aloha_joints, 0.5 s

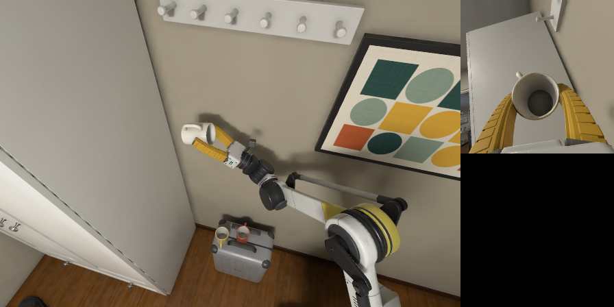R joints 6 44 134 -54 -51 -106, 812 90 1425, 68 57 46, 69 -72 -13, 75. Torso joints 283. Camera 271 281 2002, 55 -32 -77, -49 -87 1
[0.097, 0.772, 2.347, -0.947, -0.898, -1.851, 0.68, 0.283]

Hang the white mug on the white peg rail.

[-0.053, 0.713, 2.027, -0.581, -0.711, -1.894, 0.57, 0.283]
